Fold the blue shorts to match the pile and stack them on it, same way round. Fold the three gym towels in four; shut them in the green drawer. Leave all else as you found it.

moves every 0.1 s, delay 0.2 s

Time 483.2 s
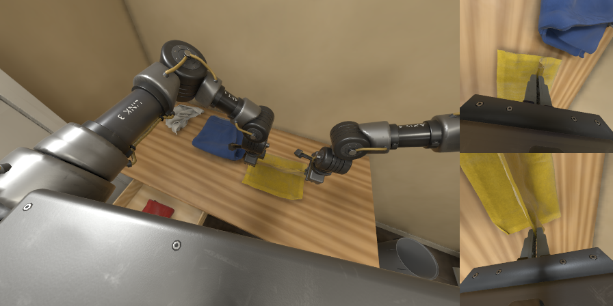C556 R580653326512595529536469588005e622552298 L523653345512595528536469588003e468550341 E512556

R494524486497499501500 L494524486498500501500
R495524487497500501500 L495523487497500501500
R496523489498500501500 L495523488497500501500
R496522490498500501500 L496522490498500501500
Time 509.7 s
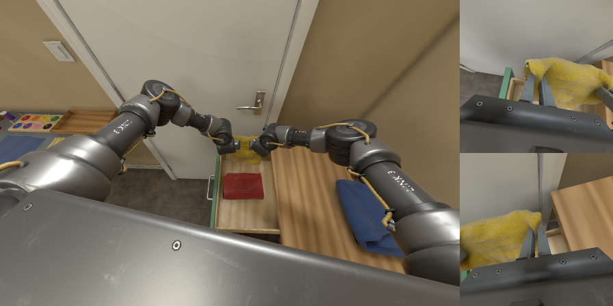C556 R538672382515575564599491488007e575582314 L498672384510575565599495491011e444575344 E512556

R501514504 L500514504502500500500e498515495
R500511503 L500511503
R500505502501500500500 L500505502501500500500
L500502500
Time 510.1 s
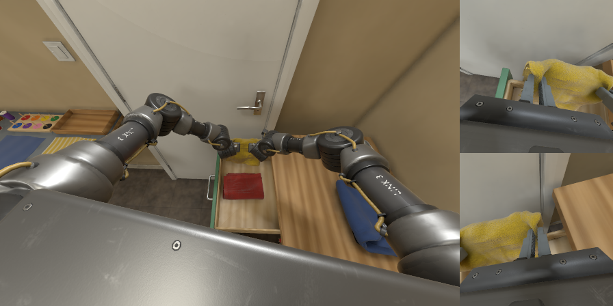C556 R538679384515573567599491488007e572587312 L498679386510573567599495491011e443582342 E512556

hold
R500500500500501500500
hold
hold
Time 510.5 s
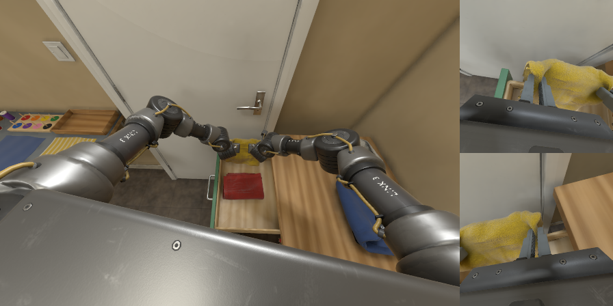C556 R538681385514572567599491488007e571588312 L498681387510573568599495491011e444584341 E512556

hold
hold
hold
hold
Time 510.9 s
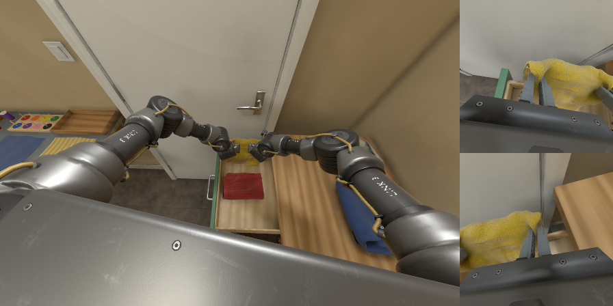C556 R538681385515573567599491488007e570588312 L498681387510573568599495491011e444584341 E512556

hold
hold
hold
hold
